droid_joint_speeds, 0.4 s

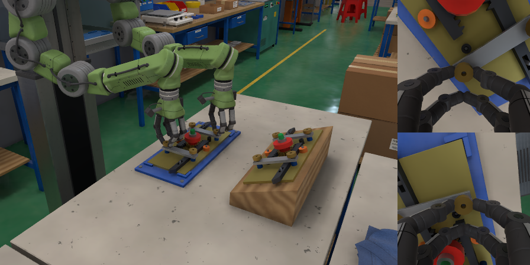R joints -18 -14 64 59 126 140 -21, 475 -68 57, 0 0 -100, -97 25 0, 18, tips 18 -17 146, 18 17 146, -18 5 142, -18 -5 142. L joints -12 12 56 32 43 -124 20, 581 89 57, 0 0 -100, -81 58 0, 18, tips 18 17 147, 18 -17 147, -18 -5 143, -18 6 143. Torso joints 702. Base. Camera 1057 -899 598, -44 77 -45, 87 50 0

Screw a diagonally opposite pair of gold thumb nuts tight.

[0.08, 0.25, -0.43, 0.30, -0.18, 0.25, 1.95, 0.98, 0.000, 0.000, 0.000, 0.000, 0.000, 0.000, 0.000, 0.003, 0.003, 0.000, -0.003, 0.003, -0.06, 0.18, -0.32, 0.20, 0.06, -0.09, -2.12, 0.98, 0.000, 0.003, 0.003, 0.000, -0.005, 0.005, 0.000, -0.008, 0.005, 0.000, 0.008, 0.005, 0.000, 0.000, 0.000, 0.000]
